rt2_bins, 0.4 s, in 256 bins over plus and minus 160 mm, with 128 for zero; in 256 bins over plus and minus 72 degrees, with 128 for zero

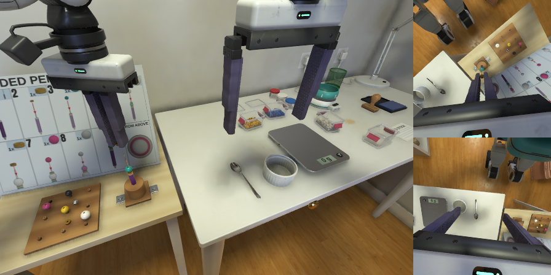R 384 -215 1022, 0 0 -100, 0 100 0, 128. L 507 50 949, 0 0 -100, 45 89 0, 11. Base. Camera 152 -28 1196, 75 -25 -61, -32 -95 0

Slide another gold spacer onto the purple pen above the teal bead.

0 128 128 128 128 128 128 0 129 128 120 128 128 128 240 128 128 128
